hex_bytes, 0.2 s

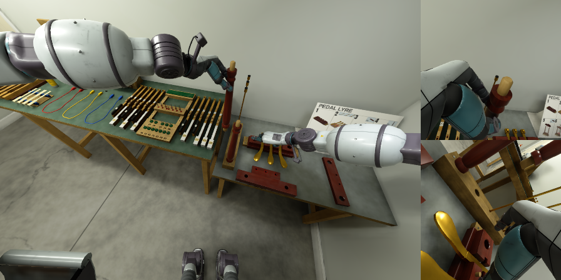R 329 692 497, 6 87 50, -94 -11 31, 84, tips 22 -12 152, 21 130 152, 9 54 93. L 72 312 499, 73 68 -9, -11 -1 -99, 10, tips 22 -37 153, 24 -79 154, 9 -56 79. Base. Camera 789, 0 81 59, 100 0 0

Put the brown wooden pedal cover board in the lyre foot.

8017F37FF7F98027F44BC8018228067FD7CC813800800800800800800800800800FFF800800800800800800800800800800800800
